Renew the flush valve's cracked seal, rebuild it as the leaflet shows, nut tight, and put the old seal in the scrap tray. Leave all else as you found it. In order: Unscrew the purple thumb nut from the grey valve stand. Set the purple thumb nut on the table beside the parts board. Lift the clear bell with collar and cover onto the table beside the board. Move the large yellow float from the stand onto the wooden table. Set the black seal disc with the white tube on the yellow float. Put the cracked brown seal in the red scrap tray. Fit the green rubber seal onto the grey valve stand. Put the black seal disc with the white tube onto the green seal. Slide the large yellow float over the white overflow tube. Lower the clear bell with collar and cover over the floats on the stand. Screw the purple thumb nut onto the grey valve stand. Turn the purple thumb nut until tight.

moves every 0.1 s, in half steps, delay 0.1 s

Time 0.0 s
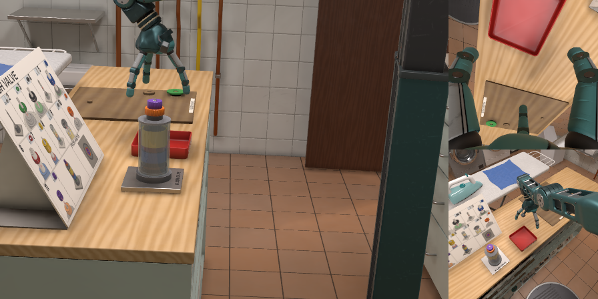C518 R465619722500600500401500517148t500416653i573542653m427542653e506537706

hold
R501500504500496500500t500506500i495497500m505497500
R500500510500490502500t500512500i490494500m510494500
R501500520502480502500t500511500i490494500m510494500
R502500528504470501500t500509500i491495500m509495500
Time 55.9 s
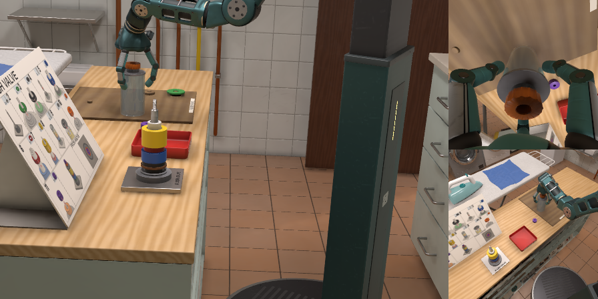C518 R445629773500600500557500418071t500456652i538522652m462522652e519569742

hold
hold
hold
hold
R500490500
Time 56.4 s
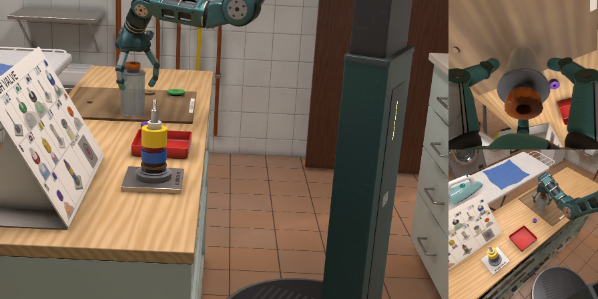C518 R445629773500600500557500418087t500448652i545526652m455526652e519569742

R500470500
R500446500
R500424500
R501416497
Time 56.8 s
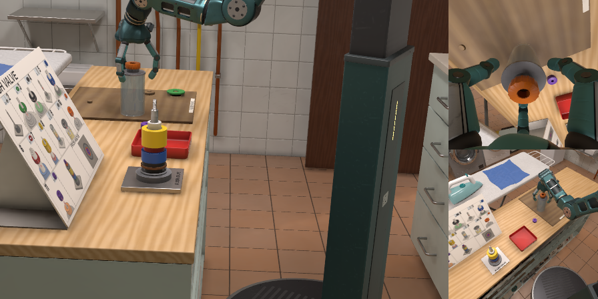C518 R445622773500600500557500418088t500448652i545526652m455526652e519569742

R501422495
R505436476501494497500
R511448447501486497500
R518464417500478500500
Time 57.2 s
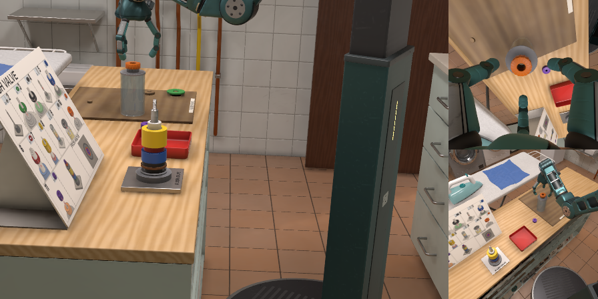C518 R446606770500600500559500419088t500448652i545526652m455526652e517568741

R523478398500474500500
R524486391499472498500
R522490392499472498500
R522494392499472498500
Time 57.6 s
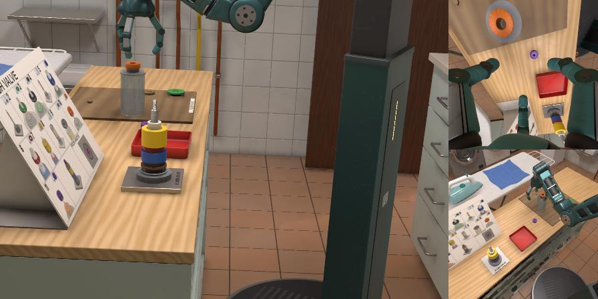C518 R450601749500600500573501432088t500448652i545526652m455526652e522572734

R522496392499472498500
R522494392497472499500
R524494391498472501500
R522494389500472500500
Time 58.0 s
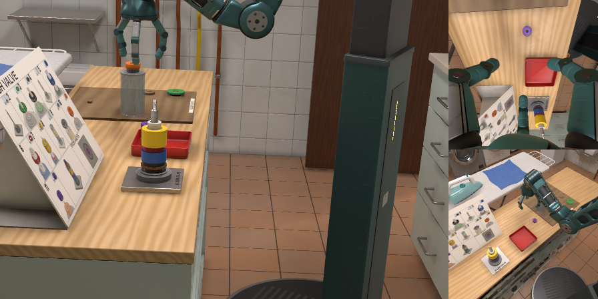C518 R455600726500600500586500448088t500448652i545526652m455526652e527574726

R524494391499472498500
R521494390497472499500
R521494390497472499500
R522496392499472498500
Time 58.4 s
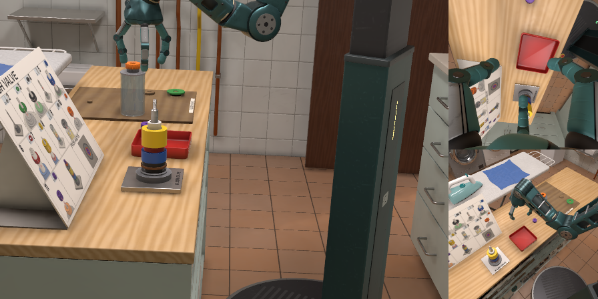C518 R460599703500600500594500467088t500448652i545526652m455526652e530574719

R522494392500472500500
R524496391498472501500
R524498391497472499500
R522500389497472499500
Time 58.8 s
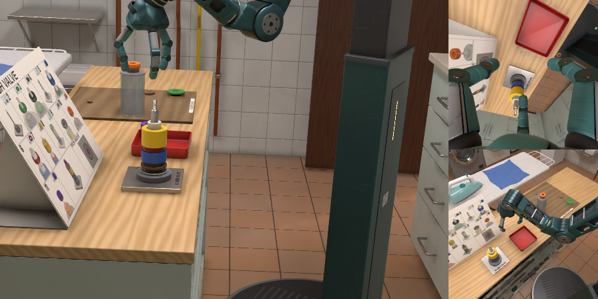C518 R464598680500600501599500486088t500448652i545526652m455526652e530573711

R521500390500474500500
R524504391500474500500
R522508392497474499500
R521508406497478499500
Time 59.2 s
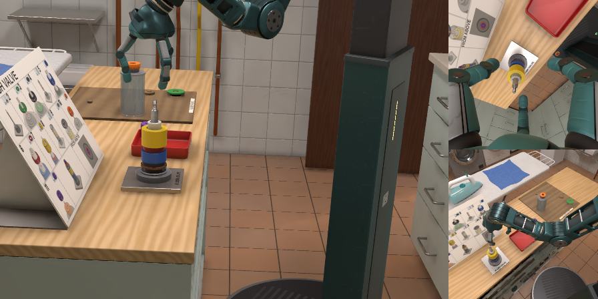C518 R469599657500600501600500506088t500448652i545526652m455526652e529569701

R515506428498484501500
R508506458498490501500
R502504485
hold
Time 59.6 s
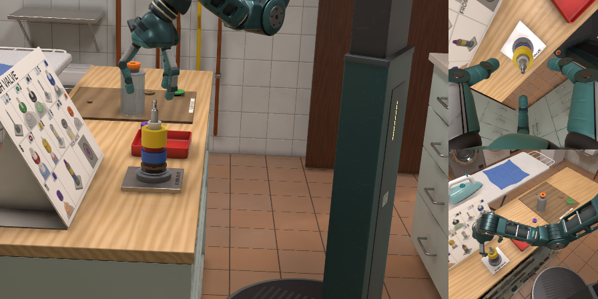C518 R472600644500600500599500516088t500448652i545526652m455526652e529566694

R501498502
hold
R500508500t500505500i496497500m504498500
R500522500
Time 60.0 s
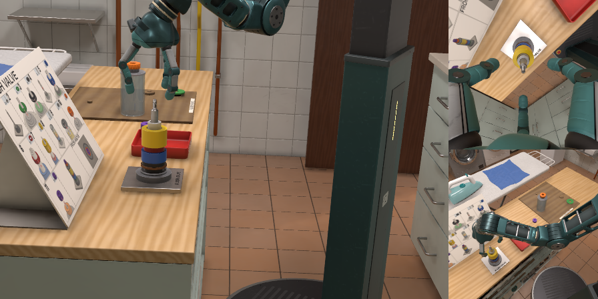C518 R472600644500600500599500516088t500448652i545526652m455526652e529566694

R499546503t500505500i496497500m504498500
R499572503t500504500i496498500m504498500
R501586502i496497500m505497500
R500584500i498499500m502499500
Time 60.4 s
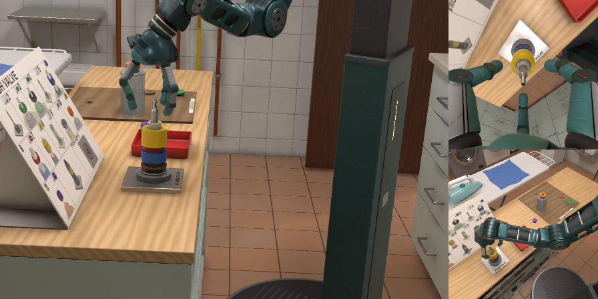C518 R472612644500600500599500516076t500455652i540523652m460523653e531567696

R500568500t500504499i496497499m504497499
R501548502t500501500i499500500m500500499
R500526500t500499500m499500500
R500512500
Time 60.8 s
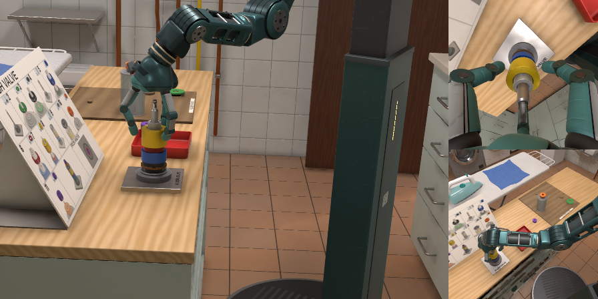C518 R472624644500600500599500516069t500457652i537522652m463521652e532569697

R500502500
hold
hold
Rt500505500i495497500m505497500
Rt500511500i491495500m510494500
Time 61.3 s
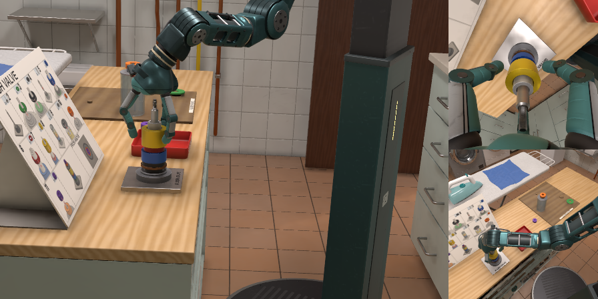C518 R472625644500600500599500516071t500456652i538522652m462522652e532569697

Rt500511500i490494500m510494500
Rt500511500i490494500m510494500
Rt500501500i498499500m502499500
Rt500503499i495497498m506497498
Rt500507497i490494496m510494496
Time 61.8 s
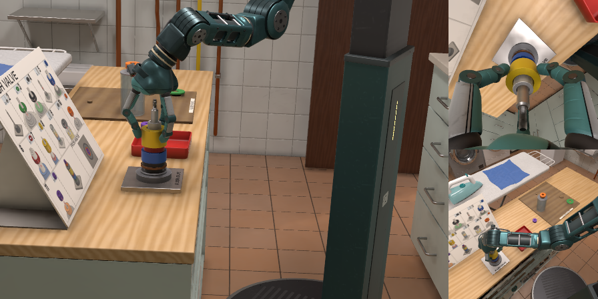C518 R472625644500600500599500516052t500466653i529517653m470517653e532569697

Rt500508497
R500492500
R500478500
R500458500500502500500
